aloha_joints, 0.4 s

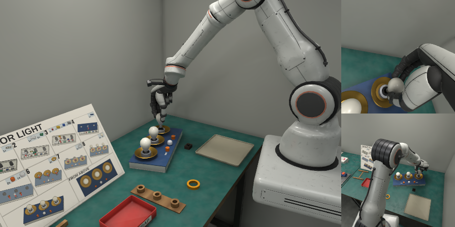R joints 19 31 105 -60 18 68, 677 -241 122, 0 0 -100, 76 -65 0, 36, tips 21 35 177, 33 92 178, 9 93 178, -15 61 79, -31 60 72. Torso joints 576. Base. Camera 151 775 594, 39 -84 -37, -91 -41 -1
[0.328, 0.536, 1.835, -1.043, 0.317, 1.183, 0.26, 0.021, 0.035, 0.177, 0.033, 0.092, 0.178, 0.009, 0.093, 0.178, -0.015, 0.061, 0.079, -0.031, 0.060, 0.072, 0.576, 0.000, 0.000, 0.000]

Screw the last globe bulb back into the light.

[0.330, 0.555, 1.835, -1.101, 0.303, 1.250, 0.15, 0.022, 0.047, 0.174, 0.033, 0.087, 0.177, 0.009, 0.087, 0.176, -0.015, 0.061, 0.079, -0.030, 0.059, 0.072, 0.576, 0.000, 0.000, 0.000]
